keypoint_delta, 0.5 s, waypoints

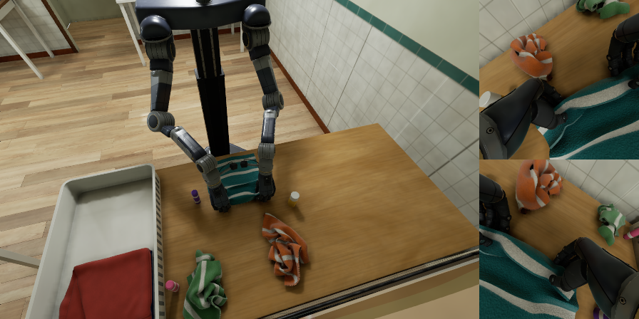R -68 915 429, 14 97 18, 26 14 -96, 24, tips 15 23 125, 21 61 126, 4 62 125, -13 61 122, -28 62 109. L 78 915 468, -20 97 9, -25 -14 96, 17, tips 15 -29 125, 21 -60 126, 4 -61 125, -13 -61 122, -28 -65 110. Base. Camera 1733, -1 80 59, 100 1 0

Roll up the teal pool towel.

R501504493506502482496497519t500502500i500488499m500490500r500490500l500489500 L502503493503502485495498517t500497500i500511500m500508500r500510500l500512500 B500500500
